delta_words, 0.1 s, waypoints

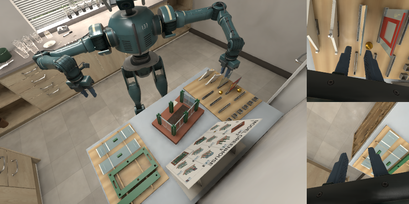R -417 548 472, 1 100 0, 100 -1 -9, 40. L 373 694 681, -1 100 0, 45 0 -89, 26. Base. Camera 1641, -11 81 58, 99 13 0

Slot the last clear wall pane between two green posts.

R right 1 tipaway 0 L right 16 down 4 away 10 ccw 5 B500500500
